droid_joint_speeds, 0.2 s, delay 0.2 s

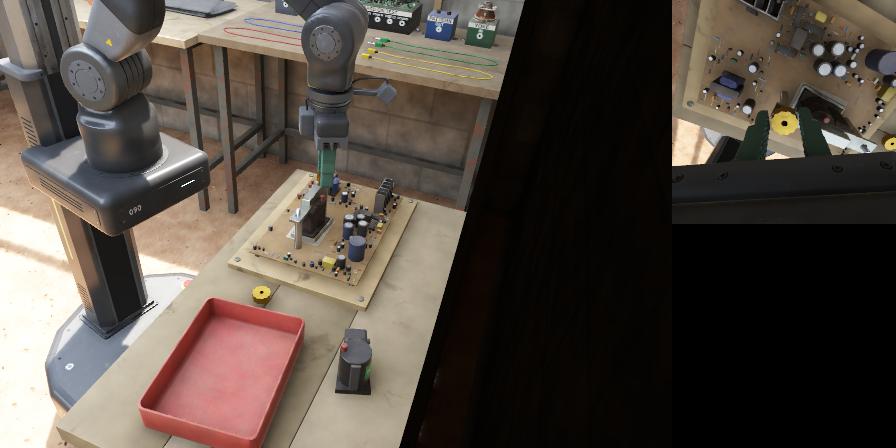R joints -19 32 94 0 54 155, 504 85 945, 0 0 -100, 69 -72 0, 30. Torso joints 448. Camera 922 -502 1375, -44 67 -59, 81 59 6

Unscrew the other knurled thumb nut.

[0.01, 0.02, -0.03, 0.01, 0.04, -0.13, 0.81, 0.000]
